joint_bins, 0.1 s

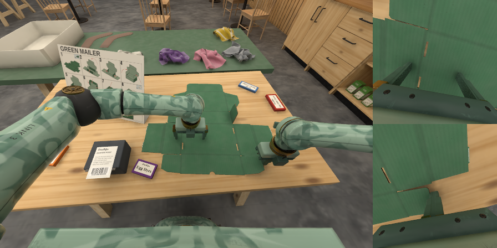R joints 93 67 -116 126 89 -81 89, 356 -309 16, -1 -5 -100, -2 -100 5, 0. L joints 86 7 -102 84 98 -89 107, 473 -16 15, 9 0 -100, -1 -100 0, 110. Torso joints 284. Base. Head 0 53. Camera 160 0 531, 60 0 -80, 0 -100 0

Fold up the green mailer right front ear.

129 136 132 129 135 137 114 0 128 128 128 128 128 128 128 255 128 128 128 128 128 128
